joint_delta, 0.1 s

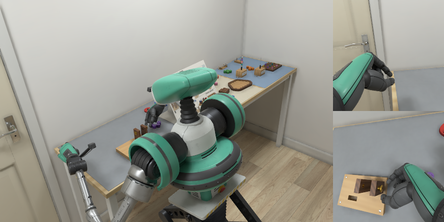R joints 40 23 -4 97 55 -100 49, 542 -168 880, -31 70 -64, 85 -9 -51, 18, tips 15 23 124, 15 70 126, 6 43 74, -10 40 66, -21 39 60. L joints 4 45 6 122 41 -31 42, 571 267 938, 59 -50 -64, -80 -25 -54, 0, tips 16 -38 125, 16 -56 126, 6 -43 74, -10 -40 66, -21 -39 60. Torso joints 196. Base. Camera -582 706 1773, 64 -58 -50, -70 -71 -6

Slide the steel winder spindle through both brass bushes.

R500500500499500500499495t500505500i500494500m500500500r500500500l500501499 Lt499501500i500500500m500500500l500500500 B500500500
